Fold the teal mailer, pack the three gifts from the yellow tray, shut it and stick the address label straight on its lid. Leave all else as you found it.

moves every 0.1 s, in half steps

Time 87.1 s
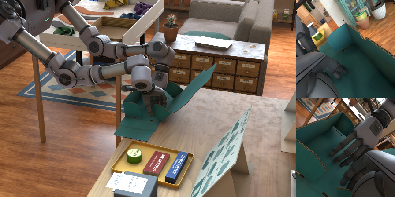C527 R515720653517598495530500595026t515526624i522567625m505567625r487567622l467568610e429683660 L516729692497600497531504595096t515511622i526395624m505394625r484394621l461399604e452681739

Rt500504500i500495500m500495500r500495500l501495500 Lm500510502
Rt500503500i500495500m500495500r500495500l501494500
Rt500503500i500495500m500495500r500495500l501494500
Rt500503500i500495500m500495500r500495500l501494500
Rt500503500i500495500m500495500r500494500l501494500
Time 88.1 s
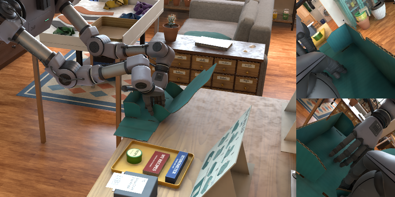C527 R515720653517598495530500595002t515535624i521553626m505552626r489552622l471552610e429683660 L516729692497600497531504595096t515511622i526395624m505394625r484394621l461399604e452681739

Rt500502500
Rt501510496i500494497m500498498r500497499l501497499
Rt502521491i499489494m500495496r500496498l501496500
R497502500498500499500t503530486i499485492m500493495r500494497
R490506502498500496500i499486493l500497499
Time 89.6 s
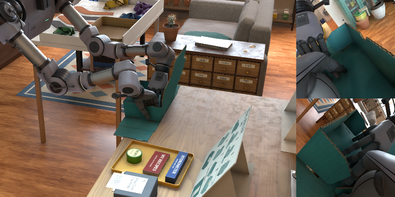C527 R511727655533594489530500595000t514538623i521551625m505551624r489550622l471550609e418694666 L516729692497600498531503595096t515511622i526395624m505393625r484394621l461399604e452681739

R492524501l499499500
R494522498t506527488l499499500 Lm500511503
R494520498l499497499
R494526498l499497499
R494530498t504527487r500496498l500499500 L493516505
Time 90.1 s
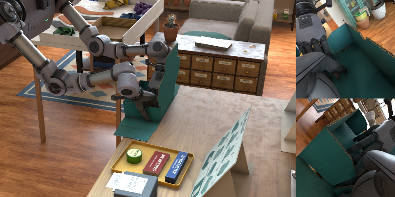C527 R510728655534593490530499595000t515538623i521550625m505550624r489550621l471549609e417695666 L516729692497600497531504595096t515511622i526395624m505394625r484394621l461399604e452681739

L493486505
R494530495 L493450502504498498500
L495416496501500496500t500502501m500499500
R494530495499500504500r500497499l500498499 L494406501495500496500t500503500m500492498
L498424524483498499500t500503500m500491498
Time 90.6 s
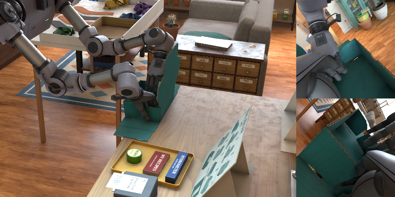C527 R510728655534593490530499595000t515538623i521550625m505550624r489550621l471550609e417695666 L515711692500600495530505595096t515511623i526395624m505398627r484394621l461399604e451681737

L499446551470498502500m500494498
L502472567466498503500t500501500m500497499
L503488572463498504500
L503500572464496506500
L502504574464496509500
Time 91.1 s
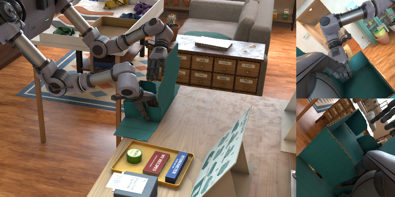C527 R510728655534593490530499595000t515538623i521550625m505550624r489550621l471549609e417695666 L516705709498593464527535590096t515512623i526395624m505394625r484394621l461399604e452691760

L499508571466492513500
L497510570469488516500
L491512568474484520500
L486514561480480525500
L481516552486480527500
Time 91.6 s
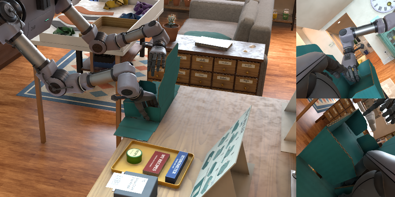C527 R510728655534593490530499595000t515538623i521550625m505550624r489550621l471549609e417695666 L514707726489581442506559581096t515512623i526395624m505394625r484394621l461399604e447696788

L479518548488480527500
L480518543492478529500
L478516539494478529500
L478516536497478529500
L479516532499480530500
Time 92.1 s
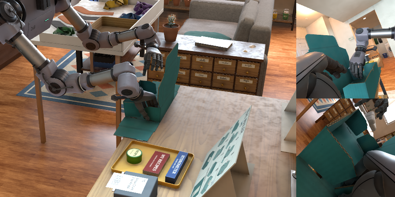C527 R510728655534593490530499595000t515538623i521550625m505550624r489550621l471549609e417695666 L509711737481573435473560575096t515512623i526395624m505394625r484394621l461399604e437698804

L477518531499480530500
L476518529499478530500
L476518529499480530500
L477518528499480530500
L478518526499480530500
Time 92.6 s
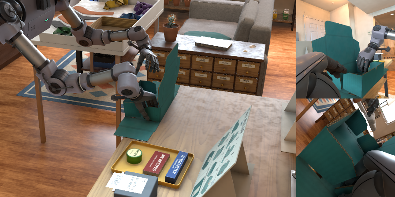C527 R511728655534593490530499595000t515538623i521550625m505550624r489550621l471549609e417695666 L503715745474566429443549566096t515512623i526395624m505394625r484394621l461399604e426697816

L477520528496480530500
L478520526494480529500
L480520525494482529500
L480522525493482531500
L482524522492482529500
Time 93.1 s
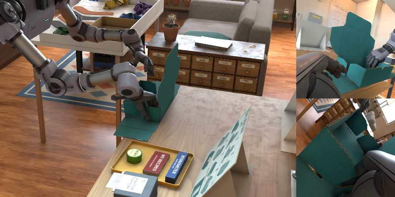C527 R511728655534593490530499595000t515538623i521550625m505550624r489550621l471549609e417695666 L498720751471554421421533552096t515512623i526395624m505394625r484394621l461399604e417694826

L482526519489482530500
L485526516484484529500
L486528514483484527500
L487530510481484526500
L489532504478486523500
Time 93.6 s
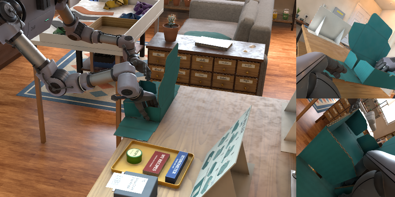C527 R511728655534593490530499595000t515538623i521550625m505550624r489550621l471549609e417695666 L495726754472535411408518536096t515512623i526395624m505394625r484394621l461399604e411694829

L490532502475486524500
L492532504475486521500
L492532504475486521500
L492532501475486524500
L492530501478488521500
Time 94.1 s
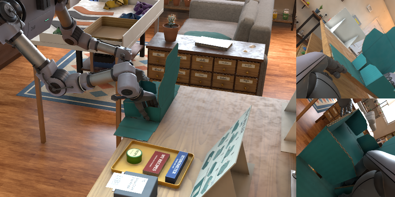C527 R511728655534593490530499595000t515538623i521550625m505550624r489550621l471549609e417695666 L493734755481505402402503519096t515512623i526395624m505394625r484394621l461399604e408698823

L494518501487492513500
L496506499
hold
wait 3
L496502502
hold
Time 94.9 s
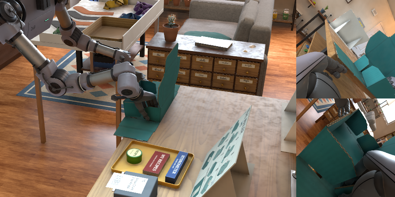C527 R511728655534593490530499595000t515538623i521550625m505550624r489550621l471549609e417695666 L493735755483500401401500517096t515512623i526395624m505394625r484394621l461399604e407700822

L496502502
hold
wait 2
L505506497491498508500
L514512493482496516500
L518512491478496518500
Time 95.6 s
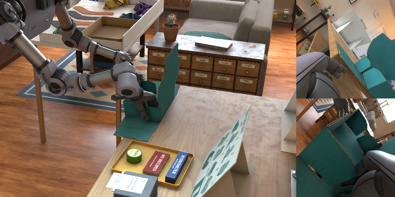C527 R511728655534593490530499595000t515538623i521550625m505550624r489550621l471549609e417695666 L495736754485493401401495515096t515512623i526395624m505394625r484394621l461399604e408701819

L520512491479496519500
L526508490485496516500
L527504489490498510500
L529500490
L525498492
